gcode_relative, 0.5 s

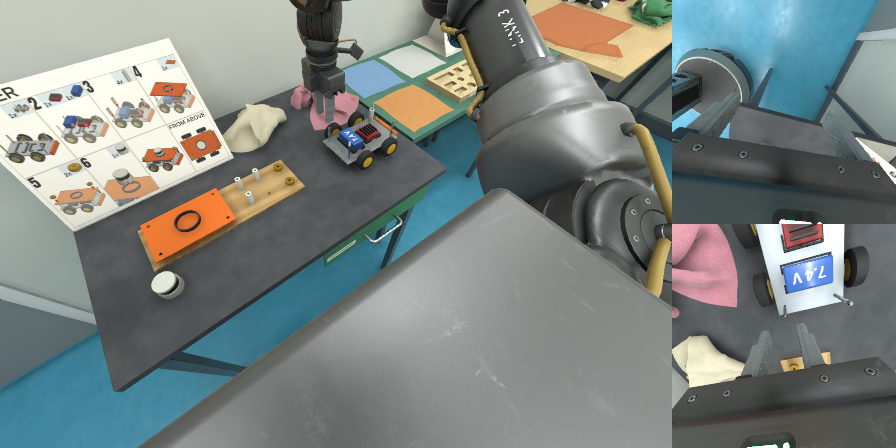R 620 -374 906, 0 0 -100, -100 -2 0, 34. L 450 400 962, 0 0 -100, 100 9 0, 110. Base. Head -36 58. Camera 106 -41 1324, 43 -31 -84, -58 -81 0

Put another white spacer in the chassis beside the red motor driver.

T1 G91 G1 X0.4 Y98.0 Z-1.0
